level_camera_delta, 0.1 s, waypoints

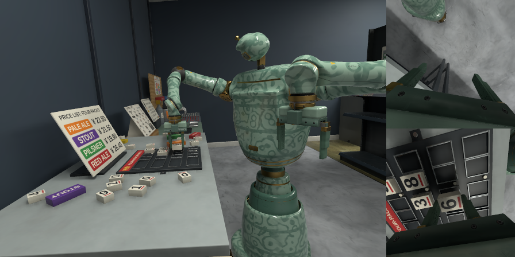R -101 275 1068, 0 100 1, 100 0 0, 49. L 290 186 586, -1 100 0, 55 1 -83, 110. Base. Camera 1188, -1 18 98, 100 7 0

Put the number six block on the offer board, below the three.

R500510500500500500486 L499501500500500499500 B500500500
